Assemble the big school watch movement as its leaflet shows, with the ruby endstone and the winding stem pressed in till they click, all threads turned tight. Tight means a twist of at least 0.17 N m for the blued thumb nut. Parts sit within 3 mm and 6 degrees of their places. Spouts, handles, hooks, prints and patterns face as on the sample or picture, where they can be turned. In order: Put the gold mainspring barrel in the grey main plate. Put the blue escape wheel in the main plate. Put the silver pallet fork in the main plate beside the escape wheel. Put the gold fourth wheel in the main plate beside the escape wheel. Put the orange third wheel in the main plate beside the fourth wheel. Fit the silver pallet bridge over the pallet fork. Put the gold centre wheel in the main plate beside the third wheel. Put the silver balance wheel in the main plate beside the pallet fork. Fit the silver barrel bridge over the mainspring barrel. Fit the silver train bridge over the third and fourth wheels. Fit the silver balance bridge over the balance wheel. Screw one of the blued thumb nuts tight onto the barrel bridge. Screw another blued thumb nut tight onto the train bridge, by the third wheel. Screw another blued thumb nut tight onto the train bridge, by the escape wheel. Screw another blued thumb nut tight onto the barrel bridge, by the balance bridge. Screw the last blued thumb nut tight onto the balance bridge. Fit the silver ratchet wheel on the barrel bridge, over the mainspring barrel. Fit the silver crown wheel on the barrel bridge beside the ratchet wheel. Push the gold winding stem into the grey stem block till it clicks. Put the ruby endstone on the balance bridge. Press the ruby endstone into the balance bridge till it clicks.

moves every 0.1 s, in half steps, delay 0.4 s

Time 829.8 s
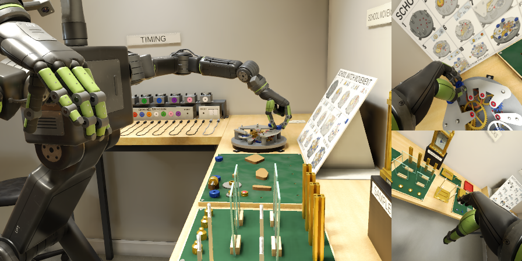C512 R454524366499600500594501465096t515488623i521606624m504606625r487607622l472604602e374525375 L570572571500600500401500511014t527467623i525436625m504441624r490459557l478459551e483513619

L500500500500420500500t492502501r500501507l500501504
L500500500500420500500t494501500m501498500l500501503
L499502502500432500500t497501500r500500504l500500502
L499512502500464500500
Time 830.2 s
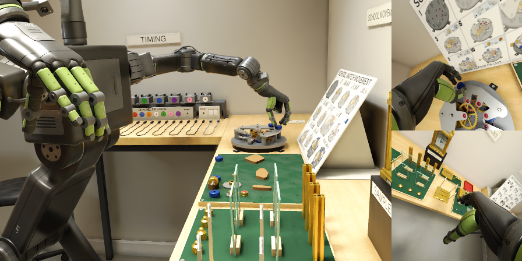C512 R454524366499600500594501465096t515488623i521606624m504606625r487607622l472604602e374525375 L570569571500600500407500464022t523472624i524433625m505436625r490459558l478459552e491510613

L497516500r500500502l501500502
L497510503502498501500t499500500
Ll500500502
hold
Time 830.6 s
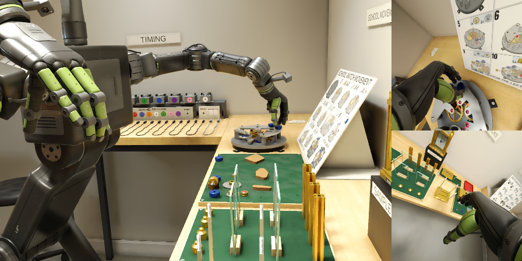C512 R454524366499600500594501465096t515488623i521606624m504606625r487607622l472604602e374525375 L570569571501600500437501422025t516473624i524433625m506433625r490460564l478460557e500509605

Ll500500501
hold
Lt500496500i500504500m500503500
Lt500495500i500505500m500504500
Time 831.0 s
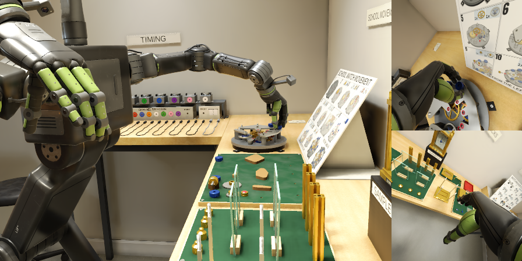C512 R454524366499600500594501465096t515488623i521606624m504606625r487607622l472604602e374525375 L570571571500600501438501421025t515473624i524433625m506433625r490460566l479461558e500510605

L497498500498502499500t500495500i500505500m500504500
Lt500501500i500506500m500504500
L499498502500502500500t500497499i499502499m500501500
Lt501485495i498507497m500506497r500500498l501500499
L497500500500502500500t503473490i498511495m499510495r500500497l501500497
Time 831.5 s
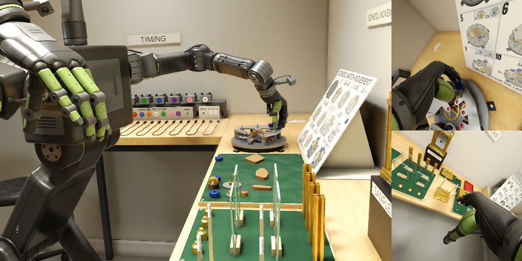C512 R454524366499600500594501465096t515488623i521606624m504606625r487607622l472604602e374525375 L570572570500600501438501421020t515471625i524437626m506436625r490460566l478461559e500510605

L499500502500510500500t502477492i499510496m499508496
L499500502500522500500i498511497m500508497r500500497l501500497
L499500502500546500500t502477492m500509497r500500497e472502529
L499500502500570500500t502474490i498513496m500510496l500500498
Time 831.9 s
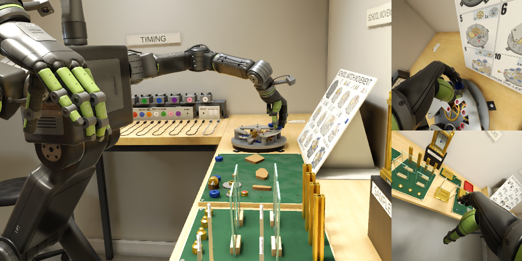C512 R454524366499600500594501465096t515488623i521606624m504606625r487607622l472604602e374525375 L570572571500600501437501422017t515470624i524438625m506438625r490460566l479461559e500510605

L499500502498582499500t501471488i498516494m500511495r500500497l500500498
L500502500498584499500t498471488l500500498
L500500500500582500500t494473489r500499497l500499498
L500500503500578500500t492474489m500511495l500499498
